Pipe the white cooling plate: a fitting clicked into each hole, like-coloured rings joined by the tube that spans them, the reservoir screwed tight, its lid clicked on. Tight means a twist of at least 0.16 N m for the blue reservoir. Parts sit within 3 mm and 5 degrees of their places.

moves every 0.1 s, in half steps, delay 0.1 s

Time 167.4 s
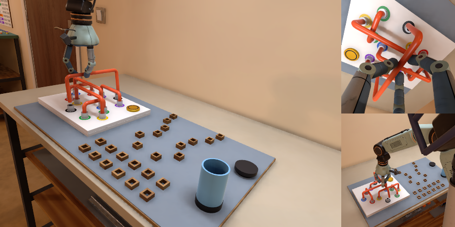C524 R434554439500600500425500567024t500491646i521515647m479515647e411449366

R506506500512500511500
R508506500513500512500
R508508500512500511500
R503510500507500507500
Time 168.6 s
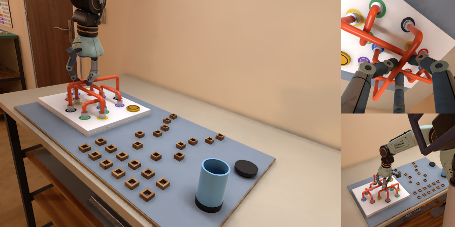C524 R435560440490599510426486566024t500491646i521515647m479515647e414450366

R497500503t500499500i500498500m500498500
R496498504t500501500i499500500m501500500
R496488504t500498500i502501500m498501500
R500478503499500499500t500497500i504502500m496502500
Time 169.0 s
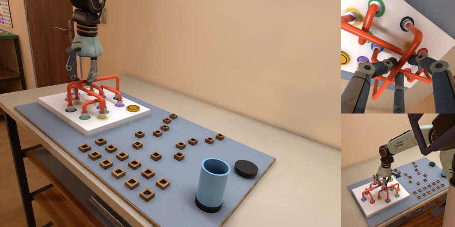C524 R434559440490599510426486566026t500490647i521516647m479516647e413450366

R509476511490500490500t500486500i508503500m492503500
R515478522481500482500t500485500i507501500m494501500
R510488518486500486500t500489500i502499500m499498500
R504496507i496496500m504496500
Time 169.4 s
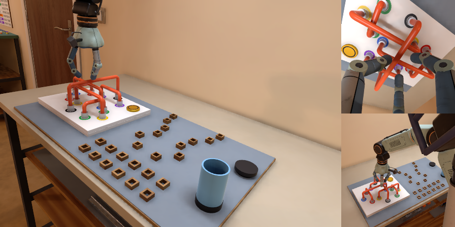C524 R437555443499600500425499566043t500476647i528517647m473517647e412452370

Ri494495500m506496500
hold
hold
hold
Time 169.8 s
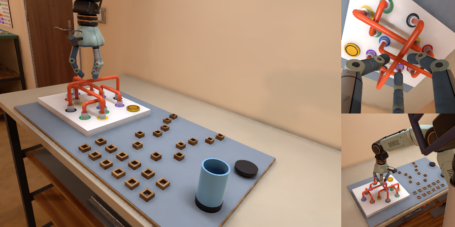C524 R437555443500600500425500566035t500475647i522513647m478513647e412452370

hold
R512500511t500507500i494496500m506496500
R519498521t500513500i489493500m511493500
R514500517t500513499i488493499m511493499
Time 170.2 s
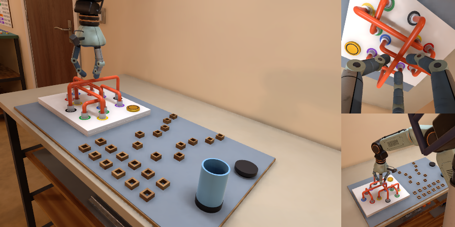C524 R439554446500600500425499567024t500481647i518510647m483511647e413453372

R504502507t500503499i495497498m505497498
R500504500t500506497i491495495m509494495
R499508499t500502500i497499499m503498499
R500514500t500507498i493496497m507496497
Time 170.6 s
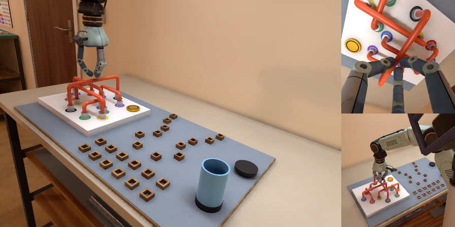C524 R440555446500600500425499566003t500489645i508504644m492504644e414454372

R500518500t500508497i491495496m509495496
R500520500t500508496i489494494m510494494
R500522500t500498501i502502502m498501502
R500526500t500500501i500502501m500501501
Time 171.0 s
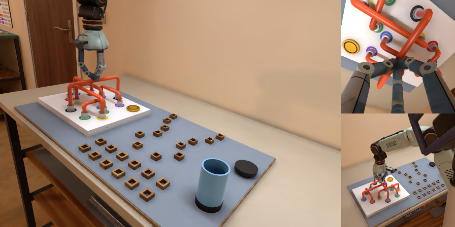C524 R439558446500600501425499566000t500491645i506502643m494502643e414455373

R500526500
R501526499i501502502m499502502
Rt500504498i498501501m502501501
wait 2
R501508499t500500499i501502502m499502502
R506490491497498500500t500486501i513510504m486510504
R525474468500496500500t500472501i527517504m472517504
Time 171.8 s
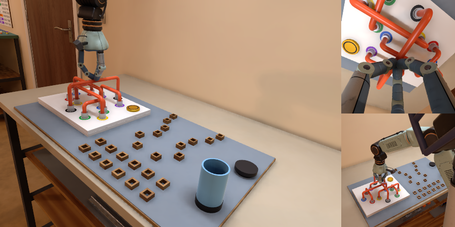C524 R440558446500600500425500566001t500490646i507503644m493503644e414454373

R547462443500494500500t500469501i530518502m470518502
R561464425500492500500t500477500
R564476420500490500500
R565484418499490499500
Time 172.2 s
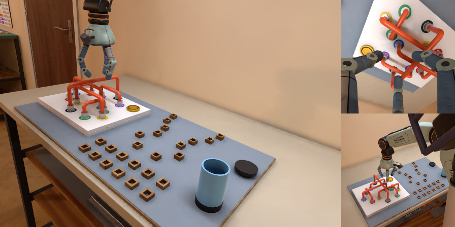C524 R450551433500600501422499562067t500458647i536520647m464521647e416448362

R566486420499490499500m498501500
R568488415497490500500
R568490415497492500500
R568492415499492499500
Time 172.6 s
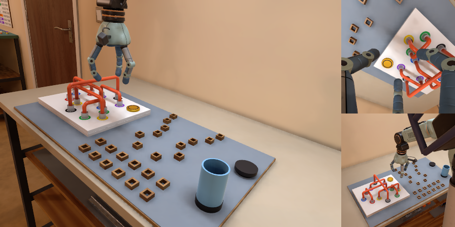C524 R465548415499600501417499556073t500455647i538522646m462522647e418445353

R566494417499490499500
R568494415499490499500
R566498417499492499500
R568500415499492499500
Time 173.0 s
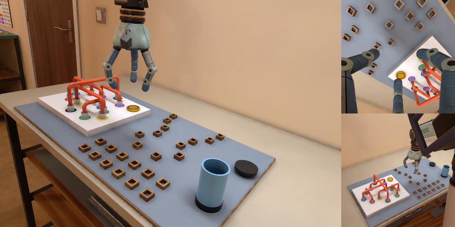C524 R480546397499600501414499550073t500455647i538522646m462522647e420443347

R569500417497490500500
R569502417497490500500
R566504417499492499500
R566504417499492499500
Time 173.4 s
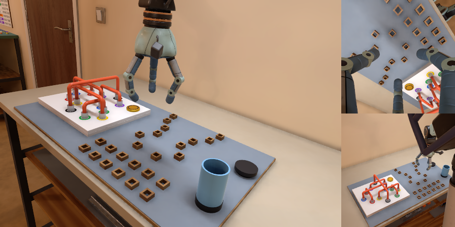C524 R495547378499600501410499544073t500455647i538522646m462522647e426445343

R566506417499490499500
R568510418499490499500
R569514417499492499500
R566518417499492499500
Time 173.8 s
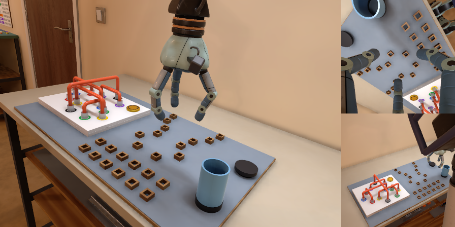C524 R510548360499600501407499537073t500455647i538522646m462522647e436449339

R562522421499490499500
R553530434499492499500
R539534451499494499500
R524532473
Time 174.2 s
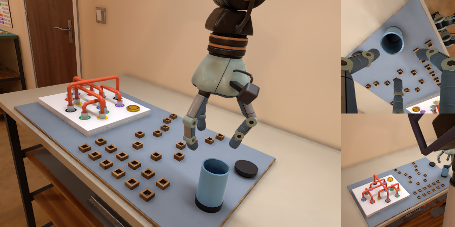C524 R523554344499600501405499531073t500455647i538522646m462522647e446455335

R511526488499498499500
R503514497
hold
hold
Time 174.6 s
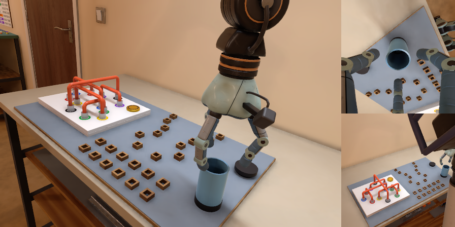C524 R525559341499600500405499530073t500455647i538522646m462522647e448456335

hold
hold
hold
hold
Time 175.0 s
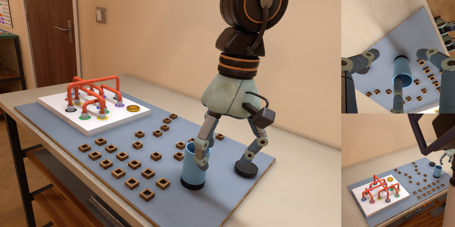C524 R525558341499600500405499530073t500455647i538522646m462522647e448456335

hold
R491502524
R480502550
R476500560
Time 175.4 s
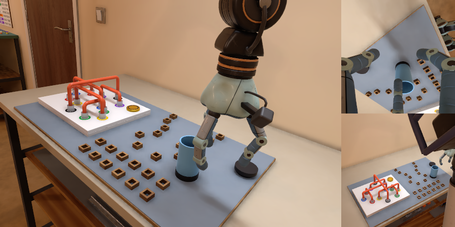C524 R523559345499600500405499530073t500455647i538522646m462522647e446455337

R477500558
R477502558
R478502551
R485502533
